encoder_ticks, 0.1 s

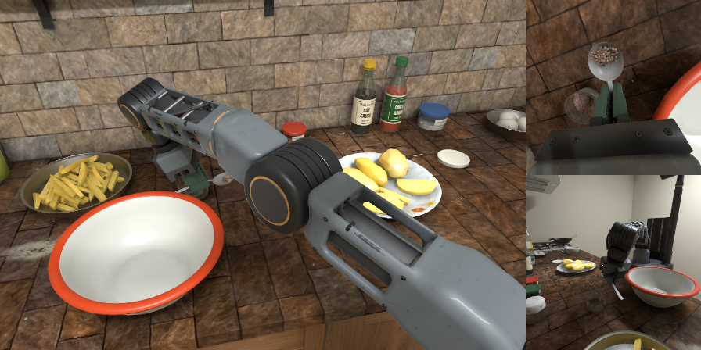R joints -34 69 26 -17 101 -48, 582 287 78, -6 -39 -92, -99 15 0, 5. Torso joints 502. Camera -62 287 526, 81 -16 -57, -21 -98 -1
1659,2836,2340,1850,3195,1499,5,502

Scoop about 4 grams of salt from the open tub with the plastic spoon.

1659,2833,2351,1846,3194,1501,0,502
